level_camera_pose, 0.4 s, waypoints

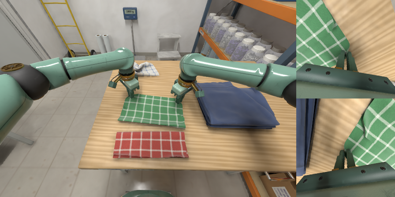R 158 437 354, -1 100 0, -79 -1 -61, 9. L -92 438 393, 0 100 -1, -62 1 78, 9. Base. Head 0 50. Camera 1251, 0 77 64, 100 0 0
R539609339499600500421499439009 L477609348500600499438501578009 B500500500 E500500

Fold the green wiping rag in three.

R539610338500600500421500439004 L477610348500600499438501578004
